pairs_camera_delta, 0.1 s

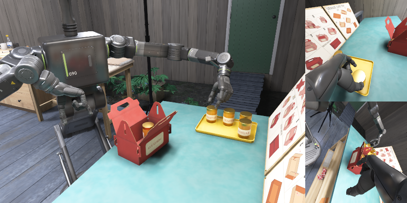R -268 54 815, 23 95 21, 72 -31 62, 57, tips 15 -2 124, 15 96 126, 7 44 74, -10 41 66, -21 39 60. L 288 6 1079, -41 87 28, -20 -38 90, 36, tips 15 -11 124, 15 -82 126, 6 -43 74, -10 -40 66, -22 -39 60. Base. Camera 554, -5 -92 -40

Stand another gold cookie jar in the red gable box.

R: position x=+0 y=+0 z=+0 grip=+1 thumb thumb_x=+0 thumb_y=+0 thumb_z=+0 middle middle_x=+0 middle_y=+0 middle_z=+0 ring ring_x=+0 ring_y=+0 ring_z=+0 little little_x=+0 little_y=+0 little_z=+0 | L: position x=+1 y=+16 z=+8 grip=+4 thumb thumb_x=+0 thumb_y=+3 thumb_z=+0 index index_x=+0 index_y=-2 index_z=+0 middle middle_x=+0 middle_y=+0 middle_z=+0 little little_x=+0 little_y=+0 little_z=+0 | base forward=+0 left=+0 turn_left=+0.0
